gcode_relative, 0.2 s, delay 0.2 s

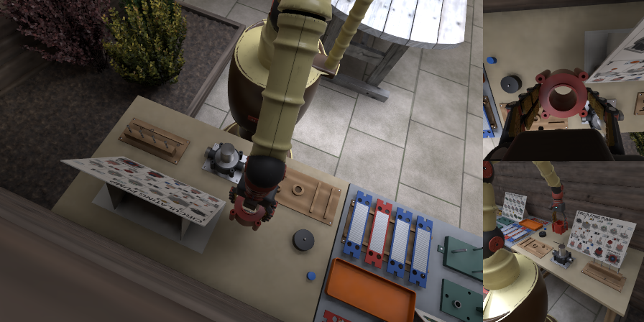R 593 123 971, 1 1 -100, -1 -100 -1, 92. Base. Camera 827 124 1756, -41 -9 -91, -39 92 8

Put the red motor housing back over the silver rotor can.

G91 G1 X-40.3 Y-34.5 Z8.7 A0.0 B0.0 C0.0 S83.8
